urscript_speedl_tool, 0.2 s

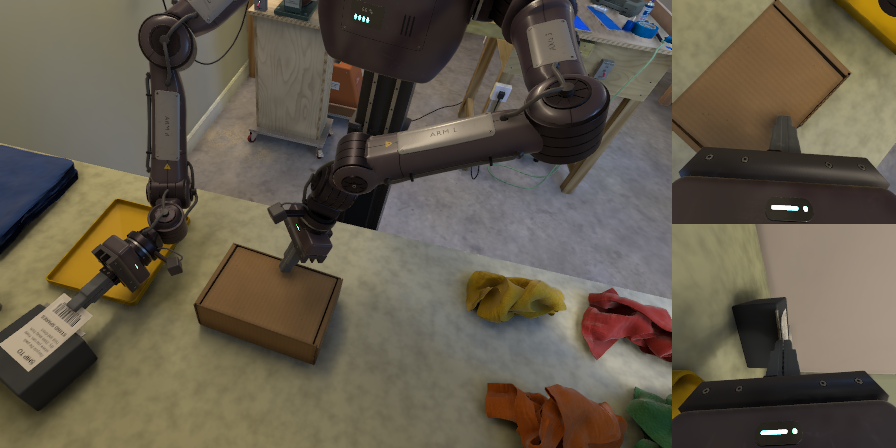R -369 657 359, -53 14 -84, -7 -99 -12, 0. L -20 653 470, -36 92 -15, -38 0 93, 0. Base. Camera 741, 9 74 67, 99 -12 0

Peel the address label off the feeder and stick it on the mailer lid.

speedl(in_tool([0.001, 0.002, 0.001, 0.00, 0.00, 0.00]), a=5) # right
rq_move(255) # right
speedl(in_tool([0.000, 0.000, 0.000, 0.00, 0.00, 0.00]), a=5) # left
rq_move(255) # left
set_base([0.000, 0.000, 0.00])
